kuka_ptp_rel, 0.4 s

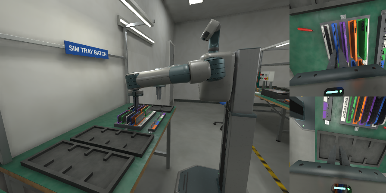R joints 95 51 -98 125 -90 85 -17, 495 -243 928, 0 0 -100, 100 1 0, 13. L joints 82 12 -88 82 82 -89 -19, 641 -10 873, 0 0 -100, -100 0 0, 8. Torso joints 683. Base. Camera 152 996 1193, 37 -91 -19, -93 -37 -2

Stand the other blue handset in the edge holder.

L: PTP_REL {A1 0.00, A2 -0.06, A3 0.01, A4 -0.17, A5 0.06, A6 -0.03, A7 -0.12}
L: GRIP(19.2)
